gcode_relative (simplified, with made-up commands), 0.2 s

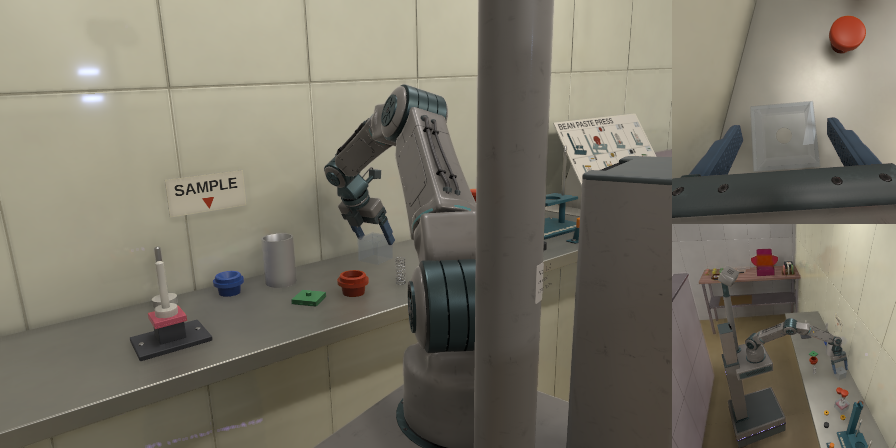R 586 -460 63, 1 -50 -87, -100 -3 1, 91. Base. Camera -257 528 423, 69 -69 -24, -72 -70 -6

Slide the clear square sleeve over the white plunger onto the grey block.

G91 G1 X-0.2 Y0.3 Z-7.2
